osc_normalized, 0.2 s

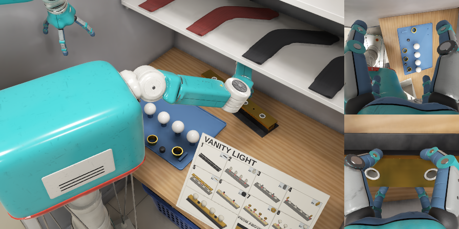R 121 -777 54, 0 0 -100, 80 -60 0, 80, tips 0 -47 123, 47 0 123, 0 46 123, -46 0 123. L 272 -140 510, 32 -19 -93, 78 -50 37, 126, tips 0 73 123, 73 0 123, 0 -73 123, -73 0 123. Base. Camera -698 70 1157, 58 -36 -73, -51 -86 2

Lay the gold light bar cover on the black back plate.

[0.003, -0.002, -0.029, 0.000, 0.000, 0.000, -0.04, 0.000, 0.000, 0.000, 0.000, 0.000, 0.000, 0.000, 0.000, 0.000, 0.000, 0.000, 0.000, 0.000, 0.000, 0.000, 0.000, 0.000, 0.000, -1.00, 0.000, 0.000, 0.000, 0.000, 0.000, 0.000, 0.000, 0.000, 0.000, 0.000, 0.000, 0.000, 0.000, 0.000, 0.000]
